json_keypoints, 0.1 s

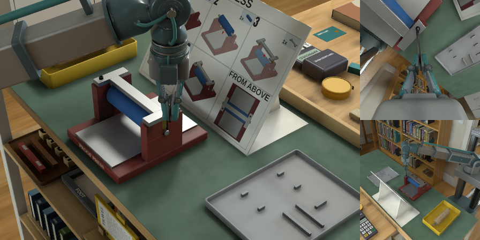R 630 -366 163, 1 0 -100, 75 -67 1, 4. Base. Camera 70 -1090 832, 50 62 -60, 78 -62 0
{"arm": {"points": [628.7, -365.8, 282.9, 620.8, -358.0, 162.9, 638.5, -373.9, 163.0]}, "base": [0.0, 0.0, 0.000]}

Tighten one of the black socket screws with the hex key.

{"arm": {"points": [618.6, -354.3, 282.9, 613.0, -345.8, 162.9, 624.4, -362.2, 162.9]}}
